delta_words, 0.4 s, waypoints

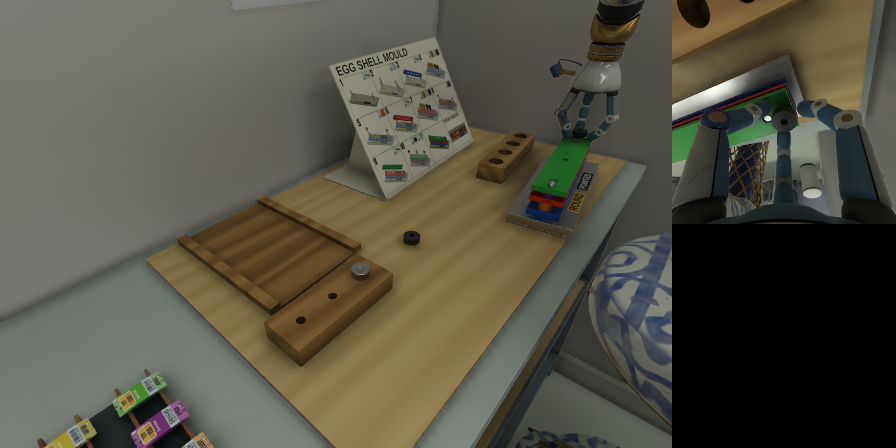R 532 317 817, 0 100 0, 100 0 3, 36, tips 0 -26 147, 23 13 147, -22 13 146. Base. Camera 425, -3 55 83, 100 5 0

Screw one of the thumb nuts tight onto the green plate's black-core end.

R up 1 ccw 50 close 1t500500500i500500500m499501500 B500500500
